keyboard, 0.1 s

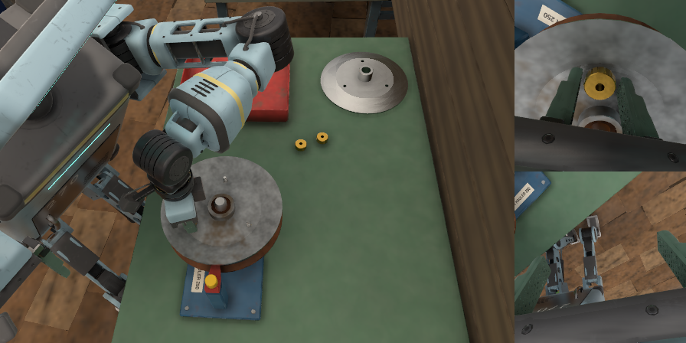R -329 527 143, 0 100 0, -49 0 -87, 110. L -177 730 374, 1 100 0, -23 0 97, 37. Base. Camera 882, -5 84 55, 100 6 0

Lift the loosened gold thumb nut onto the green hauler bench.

L> e8 x37
